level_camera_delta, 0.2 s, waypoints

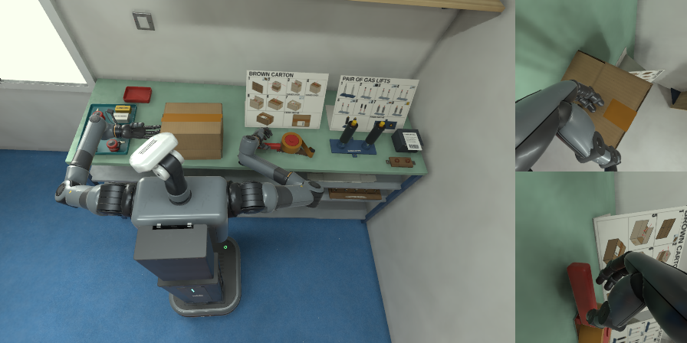R 142 1166 847, 69 71 13, -19 0 98, 45, tips 17 16 123, 26 78 125, 6 77 124, -15 78 121. L -414 1056 823, 84 -51 -19, -55 -76 -36, 78, tips 17 1 123, 28 -94 125, 6 -94 125, -17 -94 121. Base. Camera 2044, 7 86 50, 100 -8 0

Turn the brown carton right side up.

R496469500497503505529t500483500i502516500m500517500r499516500 L500500500500500500501t500500500i500500500m500500500r500500500 B500500500
